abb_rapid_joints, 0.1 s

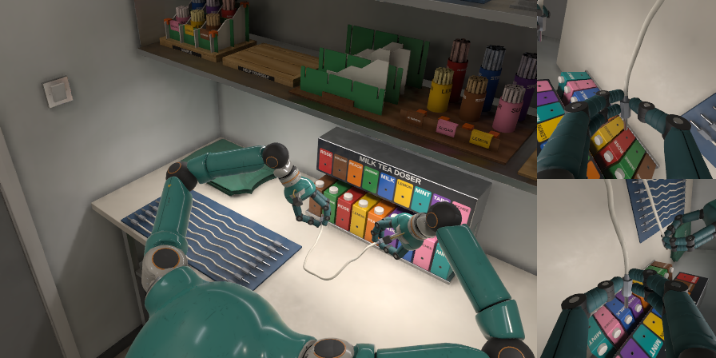R joints 106 90 -43 112 123 -73 -13, 476 -160 245, 23 62 -75, 28 70 66, 8, tips 0 -13 144, 12 11 145, -12 13 146. L joints 117 66 -54 107 107 -75 12, 503 35 204, 18 -54 -82, -44 70 -56, 8, tips 0 12 144, 12 -11 145, -12 -14 146. Torso joints 369. Base. Camera -456 -478 1060, 68 49 -55, 59 -81 0
T_ROB_R: MoveAbsJ [106.1,90.4,-42.7,112.2,123.3,-73.0,-12.9], vmax, fine, tool0;
T_ROB_R: g_MoveTo 7.7;
T_ROB_R: Set_thumb [0.0,-12.7,143.7];
T_ROB_R: Set_index [11.5,10.9,145.4];
T_ROB_R: Set_middle [-11.5,13.2,146.2];
T_ROB_L: MoveAbsJ [116.8,66.4,-54.2,107.3,107.1,-74.8,11.9], vmax, fine, tool0;
T_ROB_L: g_MoveTo 7.5;
T_ROB_L: Set_thumb [0.0,12.0,143.7];
T_ROB_L: Set_index [11.5,-11.3,145.4];
T_ROB_L: Set_middle [-11.5,-14.1,145.8];
Set_torso [369.4];
Set_base [0.0,0.0,0.0];

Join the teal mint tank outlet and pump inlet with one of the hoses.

T_ROB_R: MoveAbsJ [106.2,90.3,-42.7,112.3,123.2,-73.0,-12.6], vmax, fine, tool0;
T_ROB_R: g_MoveTo 0.0;
T_ROB_R: Set_thumb [0.0,1.3,137.5];
T_ROB_R: Set_index [11.5,0.4,141.1];
T_ROB_R: Set_middle [-11.5,0.2,141.1];
T_ROB_L: MoveAbsJ [116.7,66.5,-54.2,107.4,107.2,-74.8,11.9], vmax, fine, tool0;
T_ROB_L: g_MoveTo 0.0;
T_ROB_L: Set_thumb [0.0,-1.6,137.6];
T_ROB_L: Set_index [11.5,-1.0,141.2];
T_ROB_L: Set_middle [-11.5,-1.9,141.2];
Set_base [7.0,-30.7,0.5];
